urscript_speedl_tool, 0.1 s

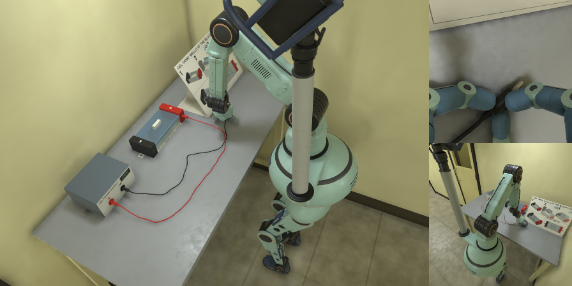R -39 1072 1147, 10 84 53, 93 -27 26, 12, tips 0 -14 132, 12 7 131, -12 8 132. Base. Camera 1078, -7 74 67, 100 9 0

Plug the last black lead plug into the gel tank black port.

speedl(in_tool([0.000, 0.000, 0.000, 0.00, 0.00, 0.00]), a=5)
rq_move(242)
set_thumb([0.000, 0.000, 0.000])
set_index([0.000, 0.000, 0.000])
set_middle([0.000, 0.000, 0.000])
set_base([0.000, 0.000, 0.00])
